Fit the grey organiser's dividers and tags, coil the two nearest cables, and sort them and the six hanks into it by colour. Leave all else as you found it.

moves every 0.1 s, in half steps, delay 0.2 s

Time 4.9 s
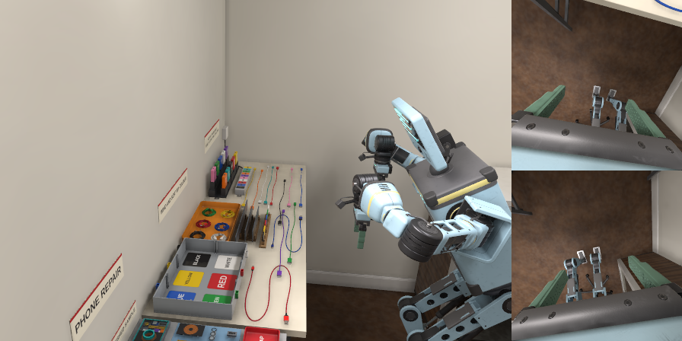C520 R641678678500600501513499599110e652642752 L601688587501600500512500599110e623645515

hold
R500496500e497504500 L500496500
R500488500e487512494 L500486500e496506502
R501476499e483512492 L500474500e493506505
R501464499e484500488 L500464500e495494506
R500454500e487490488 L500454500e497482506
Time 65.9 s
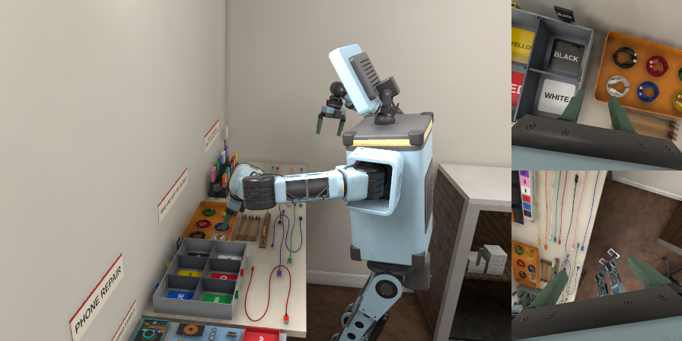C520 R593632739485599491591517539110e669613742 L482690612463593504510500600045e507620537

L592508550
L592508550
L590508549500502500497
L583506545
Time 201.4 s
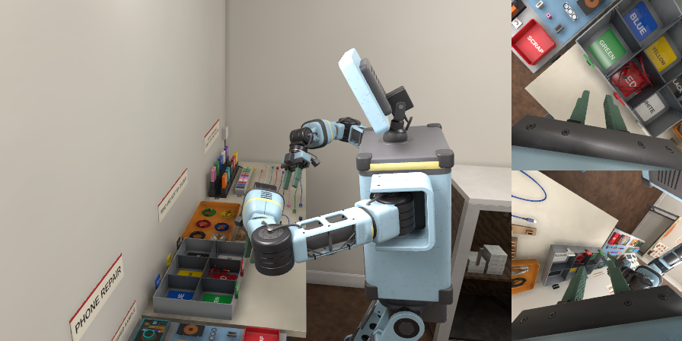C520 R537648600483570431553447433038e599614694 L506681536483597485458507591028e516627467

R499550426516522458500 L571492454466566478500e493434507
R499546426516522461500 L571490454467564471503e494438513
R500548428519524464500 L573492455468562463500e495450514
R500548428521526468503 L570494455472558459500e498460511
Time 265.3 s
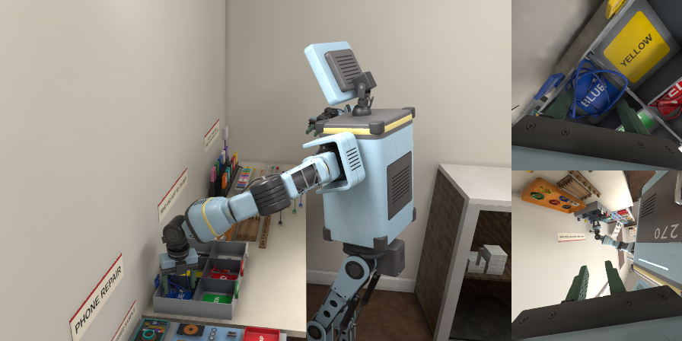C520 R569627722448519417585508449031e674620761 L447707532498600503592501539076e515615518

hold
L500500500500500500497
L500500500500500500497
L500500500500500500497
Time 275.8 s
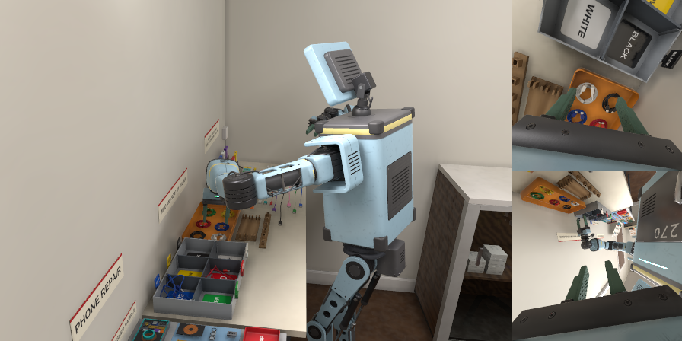C520 R569627722448519417585508449031e674620761 L468690619493600498400493505076e491625547

L506514568497576497500e478506561
L506514568497576497500
L508518566494578497500
L505514566496576499504
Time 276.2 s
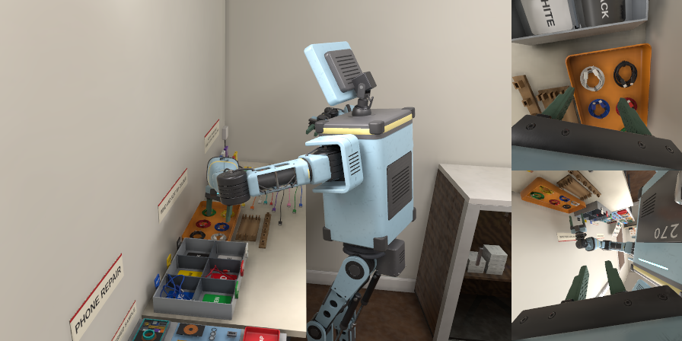C520 R569627722448519417585508449031e674620761 L470694633494600499419495559079e486627561

L508514566496576499500
L507514561497572497500
L503508538499546499500
L501502514
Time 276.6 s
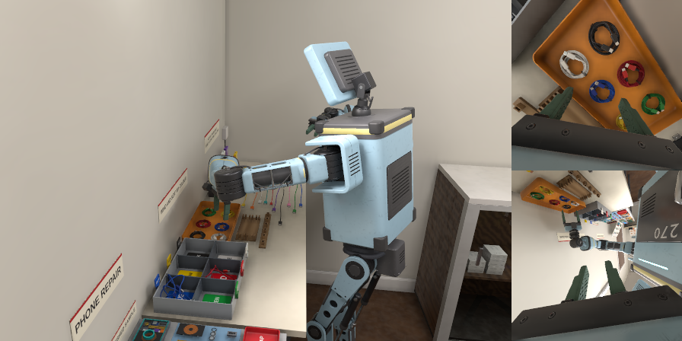C520 R569627722448519417585508449031e674620761 L472697647494600499464499593083e484630574

hold
hold
L500532497
L500562494
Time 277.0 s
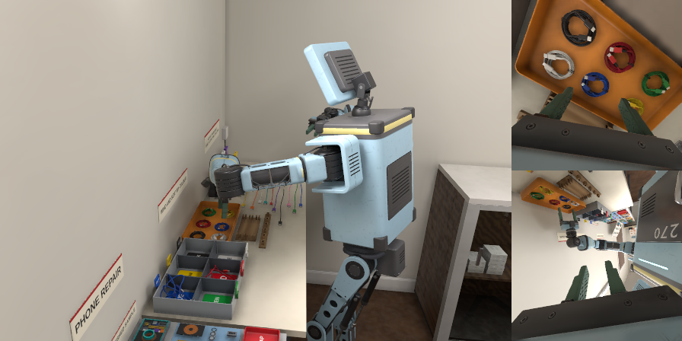C520 R569627722448519417585508449031e674620761 L472698651495600499476499597083e484630576

L501566493
L500548497
L500540500
L500538500
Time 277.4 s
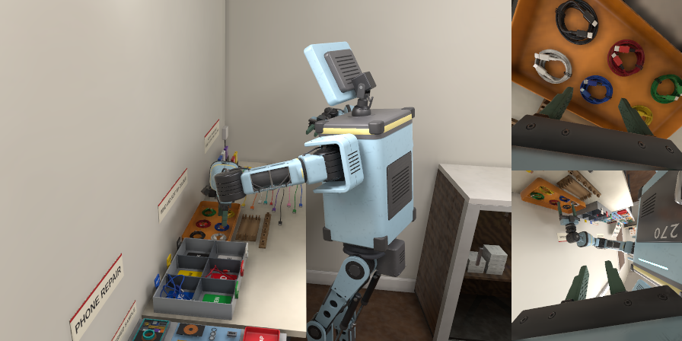C520 R569627722448519417585508449031e674620761 L472708650495600499476500597083e485635576

L500524500
hold
hold
L500502500500500500494
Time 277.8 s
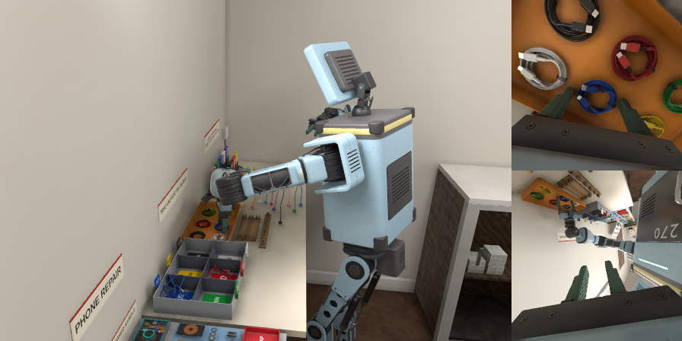C520 R569627722448519417585508449031e674620761 L472714650495600499476500597083e485637577

hold
L499502501500500500494
hold
L500502500500500500494
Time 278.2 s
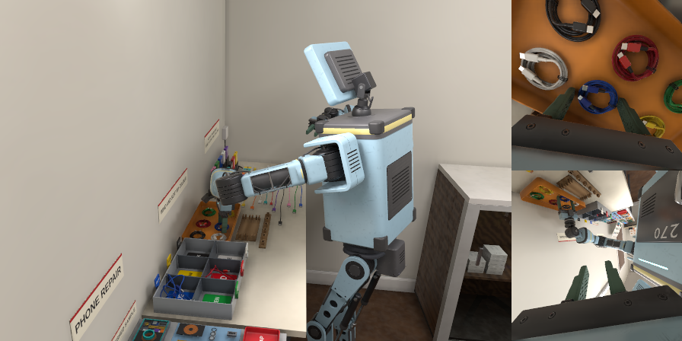C520 R569627722448519417585508449031e674620761 L472714650495600499476500597073e485637578

hold
L500504500500500500494
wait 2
L500462500e494476495
L500420497
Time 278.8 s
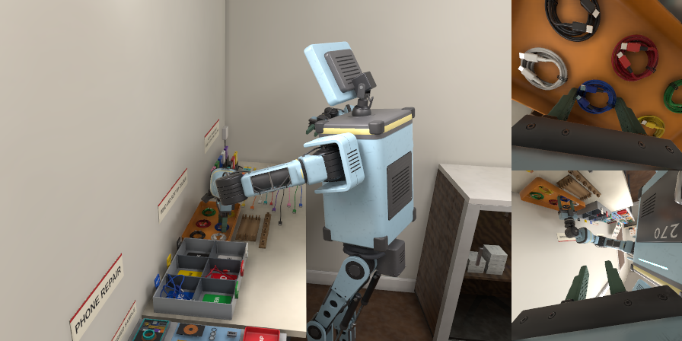C520 R569627722448519417585508449031e674620761 L472714650495600499476500597068e485637578

L497398489500498500500
L496408472499496499500
L488436441500494500500
L483468409500490500500
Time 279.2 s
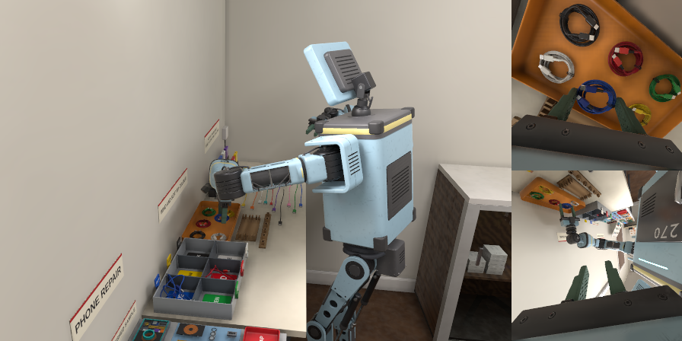C520 R569627722448519417585508449031e674620761 L472699648495600499475500597068e484629573

L479490392500488500500
L479498389499488501500
L479502389499488501500
L479504389499490501500
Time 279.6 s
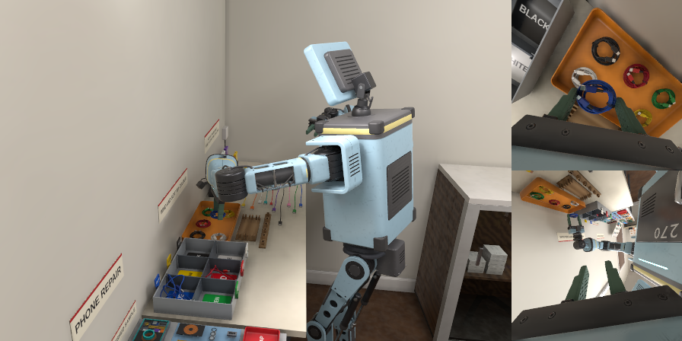C520 R569627722448519417585508449031e674620761 L468692629494600499468499595068e488625553

L479504389500490500500
L477504388499488501500
L479502389499488501500
L479502389499488501500
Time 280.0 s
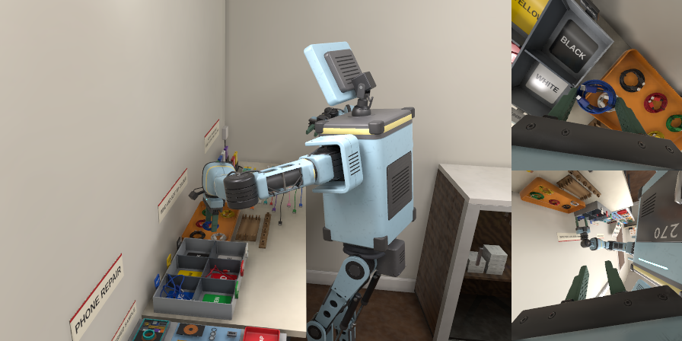C520 R569627722448519417585508449031e674620761 L463693605494600498461500592068e498622535

L479502389499488501500
L479502389497488500500
L479502389497488500500
L477504388499488501500
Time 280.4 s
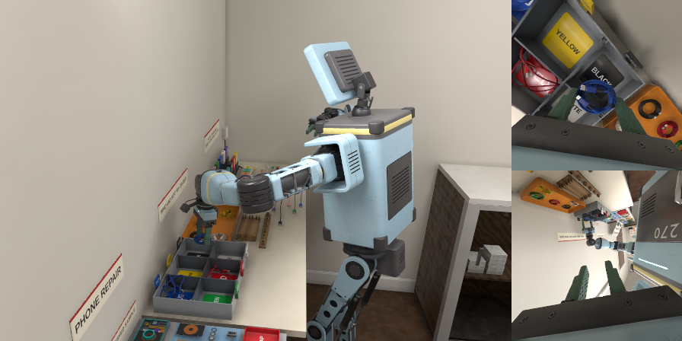C520 R569627722448519417585508449031e674620761 L458693581493600496453500588068e508617523

L479504389499490501500
L480502391499490501500e535494473
L479502392499488501500e530498479
L477502391500488500500
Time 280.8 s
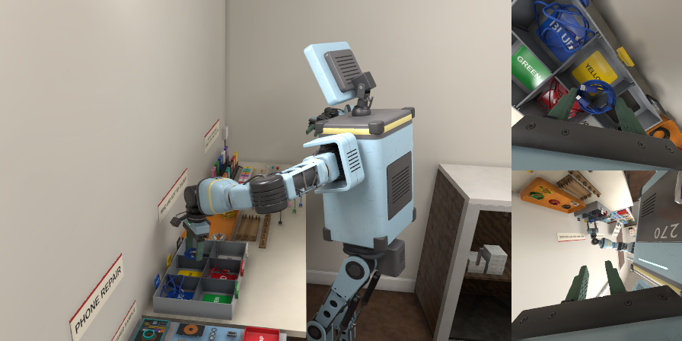C520 R569627722448519417585508449031e674620761 L453694557493600494446501584068e517614516

L480504388500488500500
L479502398499490501500
L488502435499494501500
L496500478499498501500
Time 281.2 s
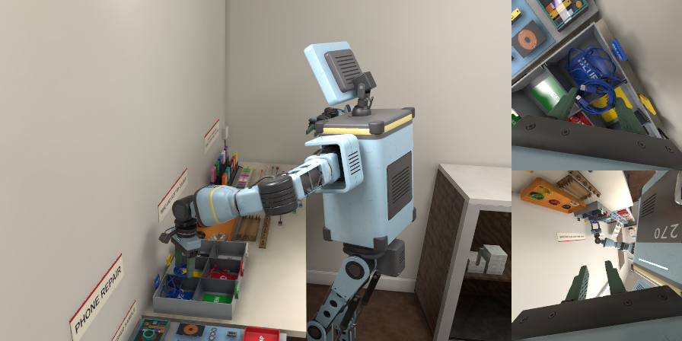C520 R569627722448519417585508449031e674620761 L448694534493600494438500579068e521613513

hold
hold
hold
hold
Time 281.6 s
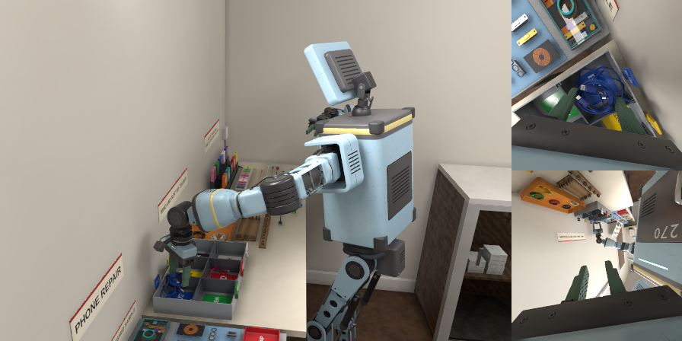C520 R569627722448519417585508449031e674620761 L447694528492599493437500578068e521613513

L497522503
L496542504
L497548503
L500544500
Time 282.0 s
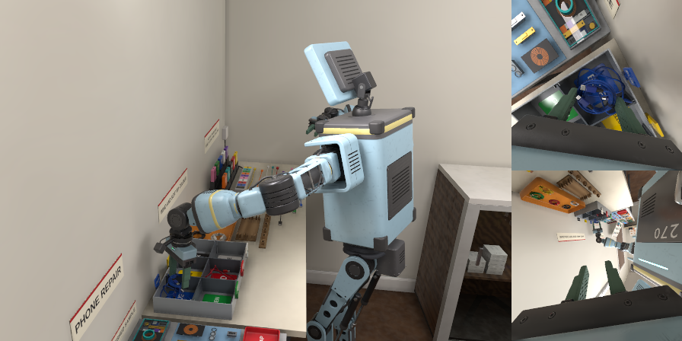C520 R569627722448519417585508449031e674620761 L447699529492599493437500578068e520614514

L500540500
L500538500
L500524500
hold
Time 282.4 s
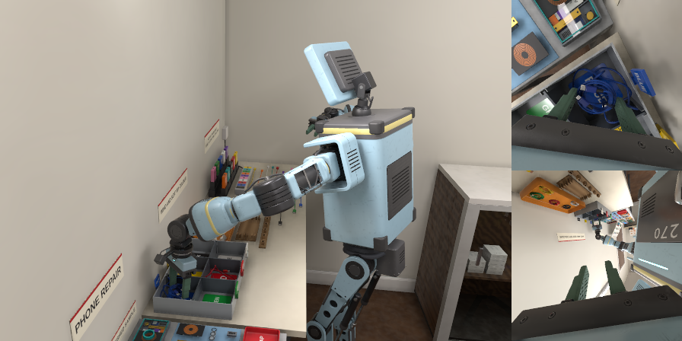C520 R569627722448519417585508449031e674620761 L447708529492599493437500578068e516615516

hold
hold
L500502500
L500506500
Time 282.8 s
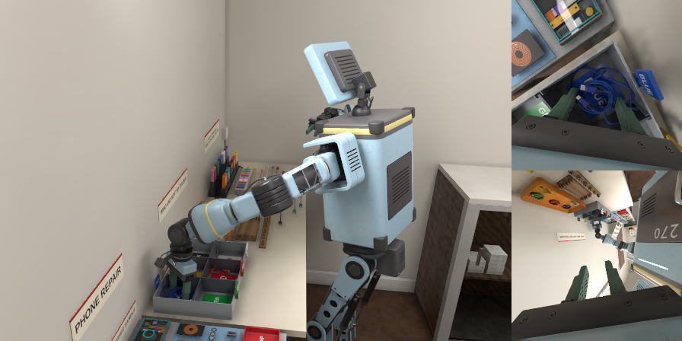C520 R569627722448519417585508449031e674620761 L447709529492599493437500578068e516615517

L500508500
L500508500500502500500
L500510500
L500500500500500500500
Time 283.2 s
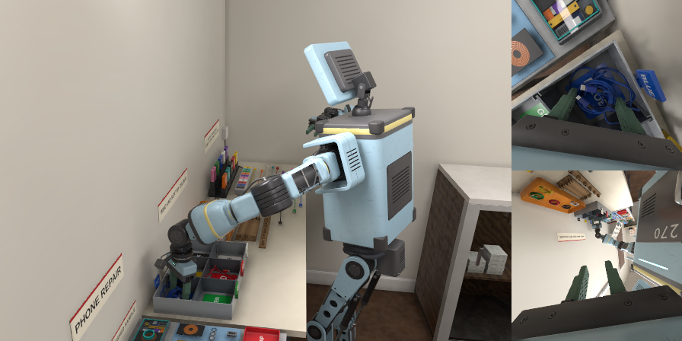C520 R569627722448519417585508449031e674620761 L447710529492599494437500578068e516616517

hold
hold
hold
hold
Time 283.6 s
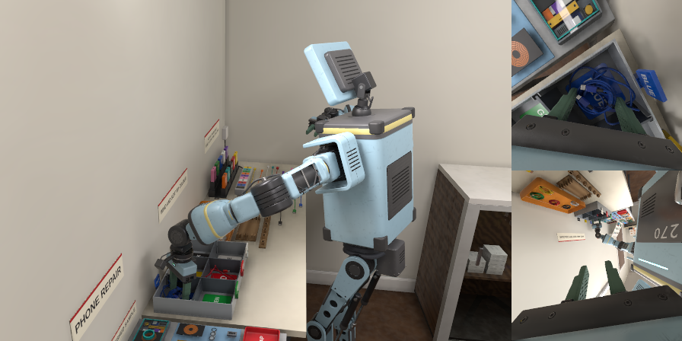C520 R569627722448519417585508449031e674620761 L447710529492599494437500578068e516616517

hold
L500500500500500500510
L500500500500500500509
hold
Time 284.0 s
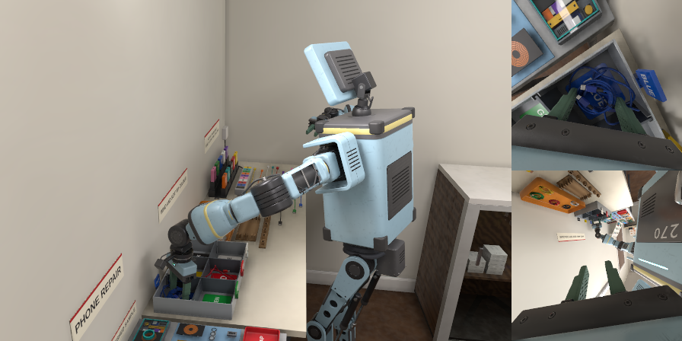C520 R569627722448519417585508449031e674620761 L447710529492599494437500578074e516616517

hold
hold
hold
L500458497
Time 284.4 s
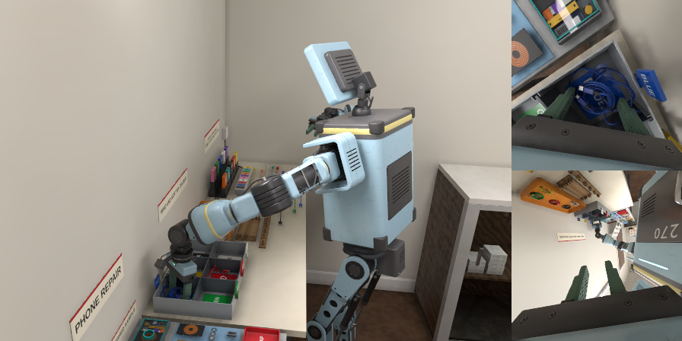C520 R569627722448519417585508449031e674620761 L447710529492599494437500578077e516616517

L499418501
L501410523501504499500
L503426548501508499500
L501460579501510499500
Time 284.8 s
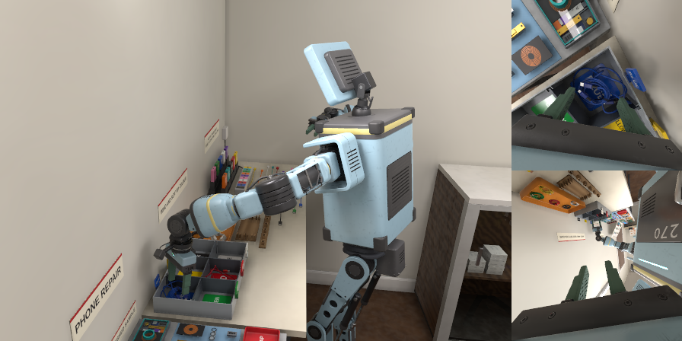C520 R569627722448519417585508449031e674620761 L447697530492599494438500579077e520613514

L502490602501514499500
L503506613501516499500
L503508613500516500503
L503506613500516500500
